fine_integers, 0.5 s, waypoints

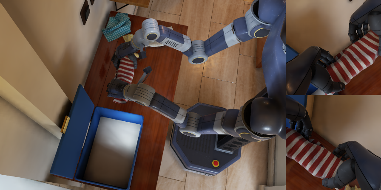R 587 -23 203, -8 19 -98, 98 18 -4, 63, tips 16 2 124, 21 82 125, 4 80 125, -13 77 122, -28 76 109. L 580 97 206, 7 -20 -98, -98 18 -10, 49, tips 19 -4 124, 21 -70 126, 4 -66 126, -13 -63 122, -28 -61 109. Base. Camera 401 507 1233, 7 -37 -93, -97 -23 2
58734,-2337,20286,-18988,-22693,-1413,6350,1610,222,12422,2104,8156,12528,444,7987,12517,-1300,7736,12192,-2762,7606,10933,58020,9651,20649,19360,-23543,3048,4913,1851,-413,12443,2083,-7012,12590,370,-6639,12606,-1315,-6294,12216,-2788,-6104,10947,0,0,0

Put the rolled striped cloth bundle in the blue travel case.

58722,-1898,20349,-18965,-22671,-1305,4892,1672,2844,12228,2087,7063,12423,452,7075,12323,-1269,7294,12068,-2760,7590,10933,57993,10054,20606,19307,-23544,3051,3456,1669,-3347,12136,2016,-5432,12182,464,-5726,12276,-1206,-5838,12022,-2789,-6098,10949,7,12223,-1
